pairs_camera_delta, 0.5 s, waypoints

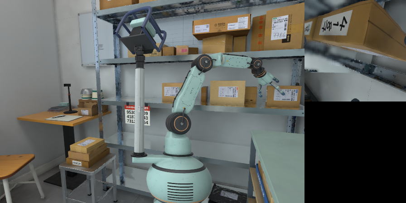R 810 -77 1247, 70 64 31, 67 -44 -60, 142, tips 0 -82 146, 71 41 147, -71 41 147. Base. Camera 1169, -2 -99 -15

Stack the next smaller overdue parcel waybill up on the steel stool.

position x=+41 y=-3 z=+10 rotation rx=-26.4 ry=-12.1 rz=-15.2 index index_x=+0 index_y=+0 index_z=+0 middle middle_x=+0 middle_y=+0 middle_z=+0 | base forward=+0 left=+0 turn_left=+0.0
